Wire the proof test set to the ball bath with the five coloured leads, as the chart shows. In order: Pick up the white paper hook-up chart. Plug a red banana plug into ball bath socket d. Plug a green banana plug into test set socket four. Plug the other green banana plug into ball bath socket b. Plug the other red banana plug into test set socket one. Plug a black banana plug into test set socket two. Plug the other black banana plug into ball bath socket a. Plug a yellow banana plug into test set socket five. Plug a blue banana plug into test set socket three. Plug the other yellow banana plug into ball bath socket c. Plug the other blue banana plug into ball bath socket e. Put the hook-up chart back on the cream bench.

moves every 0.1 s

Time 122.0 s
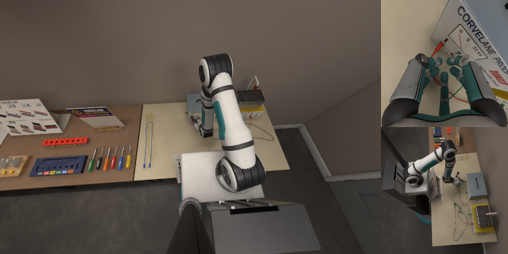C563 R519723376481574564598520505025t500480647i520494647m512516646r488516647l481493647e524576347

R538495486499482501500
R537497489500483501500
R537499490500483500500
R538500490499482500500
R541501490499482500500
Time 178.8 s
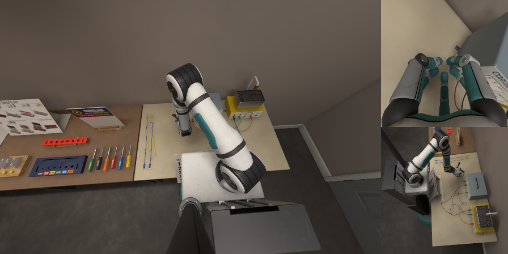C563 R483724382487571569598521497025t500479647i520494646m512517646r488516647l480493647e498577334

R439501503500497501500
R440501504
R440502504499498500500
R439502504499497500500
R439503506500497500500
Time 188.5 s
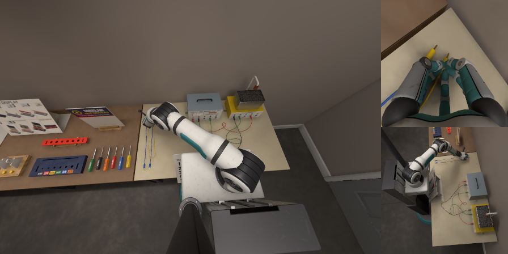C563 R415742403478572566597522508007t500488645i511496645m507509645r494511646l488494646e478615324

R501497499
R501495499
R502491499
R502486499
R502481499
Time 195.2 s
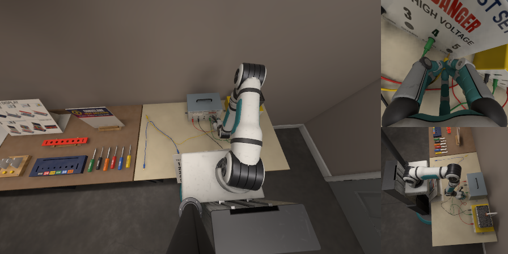C563 R557734384499570572595522480007t500488645i511496645m507509645r494510646l488494646e561590354

hold
R500499500501499500500
R499499501502498500500
R499499501
R500499501501499500500
R500498501
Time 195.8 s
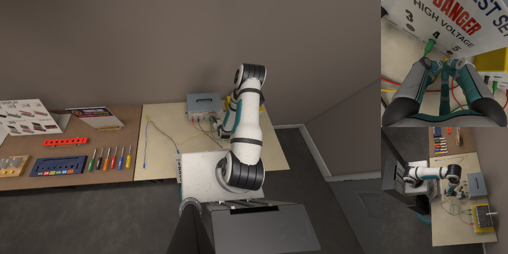C563 R557734385497568573596523482007t500488645i511496645m507509645r494510646l488494646e561590354

R500499501
R500501501
R501502501
R501500502
R500498502
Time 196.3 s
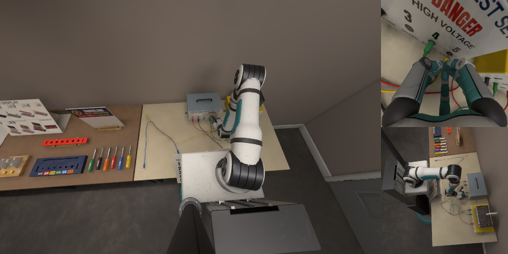C563 R557734386497568573596523482007t500488645i511496645m507509645r494510646l488494646e561591354

R500498501
hold
hold
hold
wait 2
R501499502
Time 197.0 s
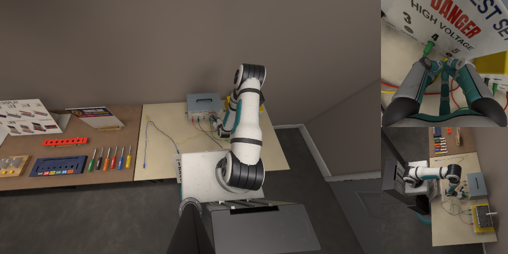C563 R557734386497568573596523482007t500488645i511496645m507509645r494510646l488494645e561591354

R500499505
R500498507500499500500
R500498509
R500498510
R500497510l506504497
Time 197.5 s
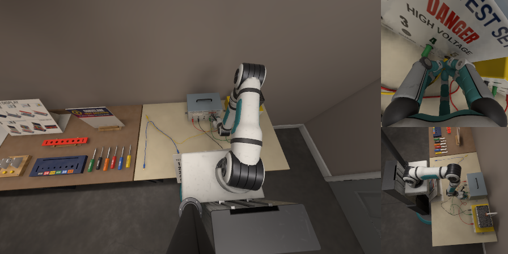C563 R556734389497569572596522483008t500489645i510496645m506509645r493511646l487494646e560590355

R500497511
R500497512
R500497513
R500499511
hold
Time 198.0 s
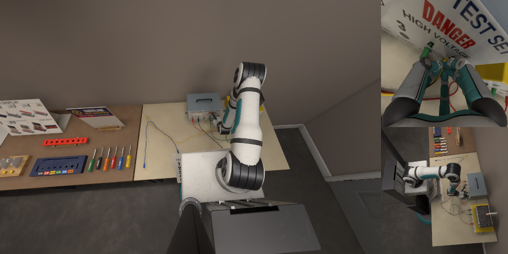C563 R556733391497570572596522483008t500489644i510497645m505509645r492512647l486495646e560588355

R499499510
hold
R499500510
hold
R500500509
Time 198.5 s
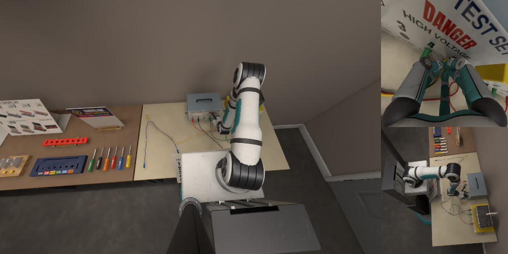C563 R556734392497570572596522483008t500489644i510497645m505509644r492513647l486496646e559589355

R501500505
R501500500t500500501i499500500m501499500r503493497l505501498
R501501498
R500501496
R500500496t500502498i496502497m498497498r504492496l506503497
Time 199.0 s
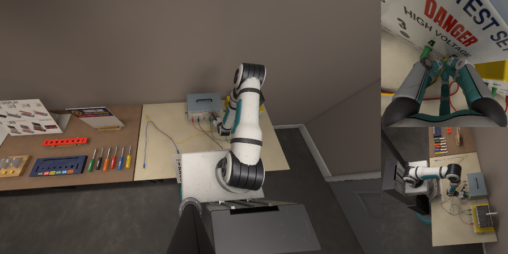C563 R557734390497568573596523483008t500488646i511496646m507508645r494512647l488494646e560590354

Rt500504498i494502497m497496498r504491496l507504497
hold
Rt500503499i495502497l506504497
hold
Rm497496497r504491495l506504496
Rr503492495
Rt500500499i498501499m499499499r501495497l503503498
Rt500495501i504499501m503505501r496501499l496501500
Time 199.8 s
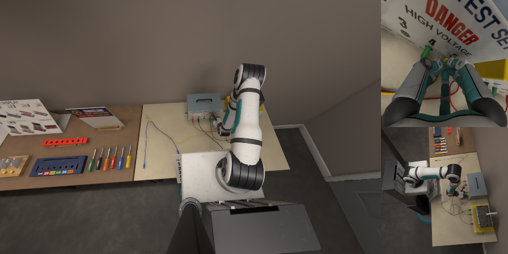C563 R557734389497568573596523483007t500488645i511496645m507508645r495511647l489495646e560590354

Rt500491501i508498501m505509502r493505500l492499501
Ri508498501r493505500l492499500
Rr493505501l492499501
Rm502502500l497500500
Rr499501500
R500498499r501500500
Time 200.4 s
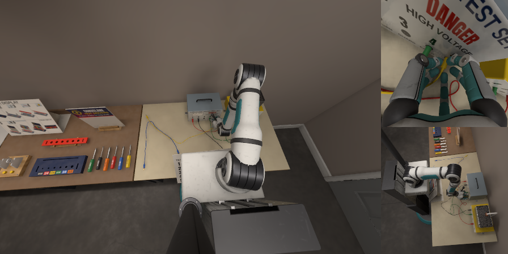C563 R556734389497568573596523483026t500480646i520494647m512516646r486517647l480494646e560590354

R500491495500497500500
R499484489500492500500
R496481484499486500500
R490480482499481500500
R484483481499476500500
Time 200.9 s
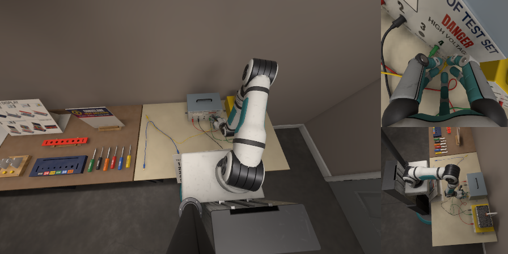C563 R553726383483569570598522502025t500480646i520494647m512516646r488517647l480494646e567582350

R479487481499472501500
R475491482499470501500
R474494483499469500500
R473497485499469499500
R472498487499469500500
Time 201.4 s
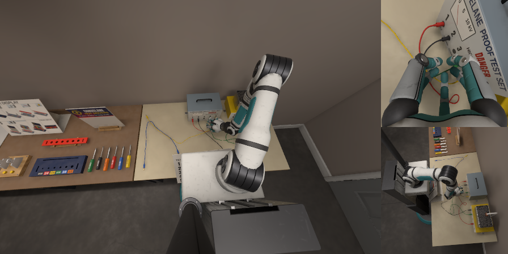C563 R539722373450571550582522553025t500480646i520494647m512516646r488517647l480494646e572576346

R471499487499469500500
R471500488500469499500
R470500488500469499500
R470501489499469499500
R470501489499469499500
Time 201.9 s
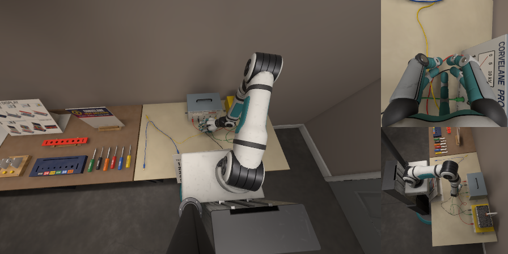C563 R522722366432572513540521589025t500480646i520494647m512516646r488517647l480494646e563576348

R470501489500469500500
R470501489500470500500
R470501488500470499500
R469501488500470499500
R469501489500470499500
